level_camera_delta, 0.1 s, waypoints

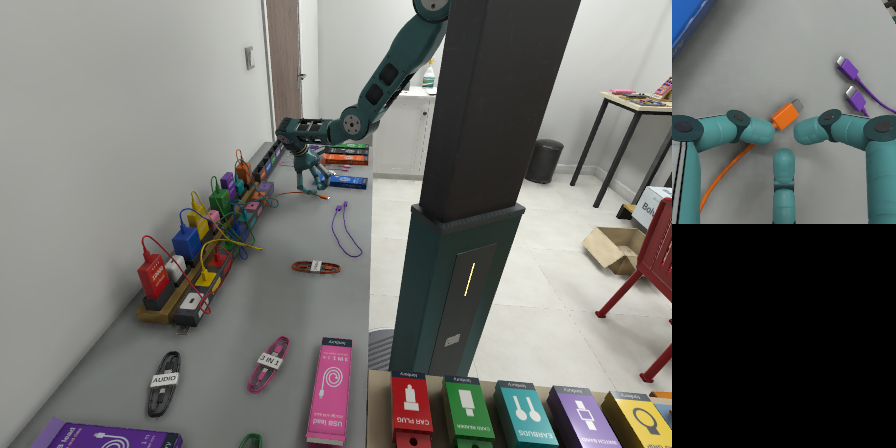R -49 555 1114, 41 88 -23, -5 -24 -97, 19, tips 0 -18 137, 16 9 136, -15 9 137. Base. Camera 580, 1 53 85, 100 -1 0

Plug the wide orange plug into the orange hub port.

R504513501500495500501t500501500i500500500m501500500 B500500500
